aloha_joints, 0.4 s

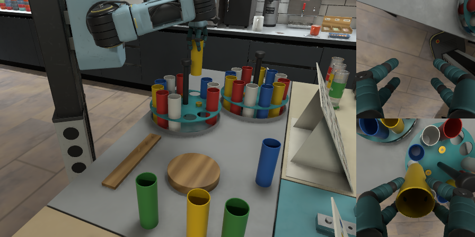R joints 102 6 -91 82 -78 92 27, 438 57 297, 0 0 -100, -64 -76 1, 31, tips 18 -24 130, 19 23 130, -19 23 130, -19 -24 130. L joints 91 98 -68 131 -75 107 -75, 311 369 330, 0 0 -100, -35 -93 0, 55, tips 19 36 131, 19 -35 131, -19 -35 131, -19 35 131. Torso joints 756. Base. Camera 65 -1029 593, 22 84 -50, 97 -26 0
[1.596, 1.714, -1.194, 2.291, -1.304, 1.868, -1.317, 0.49, 0.019, 0.036, 0.131, 0.019, -0.035, 0.131, -0.019, -0.035, 0.131, -0.019, 0.035, 0.131, 1.779, 0.097, -1.582, 1.435, -1.367, 1.610, 0.470, 0.28, 0.018, -0.024, 0.130, 0.019, 0.023, 0.130, -0.019, 0.023, 0.130, -0.019, -0.024, 0.130, 0.756, 0.000, 0.000, 0.000]

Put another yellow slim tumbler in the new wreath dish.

[1.596, 1.716, -1.194, 2.291, -1.303, 1.867, -1.319, 0.49, 0.019, 0.036, 0.131, 0.019, -0.035, 0.131, -0.019, -0.035, 0.131, -0.019, 0.035, 0.132, 1.778, 0.059, -1.581, 1.403, -1.374, 1.599, 0.479, 0.14, 0.018, -0.015, 0.129, 0.021, 0.005, 0.124, -0.017, 0.006, 0.124, -0.017, -0.006, 0.124, 0.756, 0.000, 0.000, 0.000]
